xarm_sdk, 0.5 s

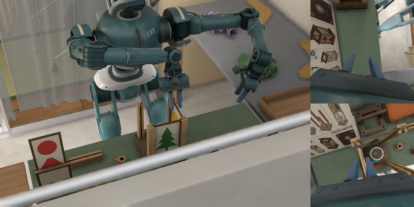R 396 64 239, 33 -2 -94, -8 -100 0, 22. L 384 361 188, -12 -32 -94, -94 34 0, 42. Base. Camera 1559 -474 1378, -70 27 -66, 36 93 0
right.set_servo_cartesian([396.5, 64.2, 238.6, -179.8, -19.6, -4.6])
right.set_gripper_position(169)
left.set_servo_cartesian([384.0, 360.7, 188.2, 179.8, -19.8, -109.9])
left.set_gripper_position(327)
base.move(0.0, 0.0, 0.0)

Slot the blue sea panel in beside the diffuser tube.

right.set_servo_cartesian([405.1, -43.0, 266.6, -177.2, -18.9, -23.2])
right.set_gripper_position(246)
left.set_servo_cartesian([383.9, 360.6, 188.3, 179.8, -19.8, -109.9])
base.move(-0.2, -0.1, 0.0)
